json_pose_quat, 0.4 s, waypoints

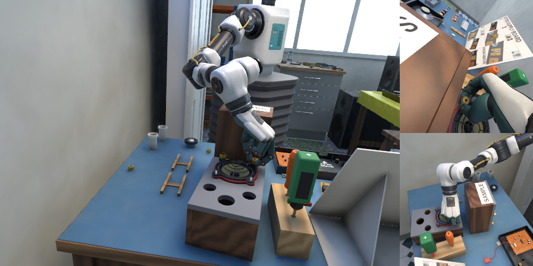R 467 -522 136, -7 -4 -100, 86 51 -8, 7, tips 16 39 122, 24 61 124, 6 61 124, -10 40 59, -21 40 54. Base. Camera 893 -1044 456, -73 58 -36, 60 80 7
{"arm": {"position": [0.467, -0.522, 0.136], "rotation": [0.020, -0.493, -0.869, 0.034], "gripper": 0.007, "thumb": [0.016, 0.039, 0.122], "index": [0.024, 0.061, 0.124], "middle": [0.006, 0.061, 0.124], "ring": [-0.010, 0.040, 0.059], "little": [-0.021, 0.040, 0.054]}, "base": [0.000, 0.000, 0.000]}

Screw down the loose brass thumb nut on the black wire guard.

{"arm": {"position": [0.468, -0.519, 0.138], "rotation": [0.027, -0.729, -0.683, 0.024], "gripper": 0.000, "thumb": [0.017, 0.060, 0.113], "index": [0.021, 0.051, 0.121], "middle": [0.006, 0.050, 0.119], "ring": [-0.011, 0.042, 0.057], "little": [-0.021, 0.041, 0.051]}}
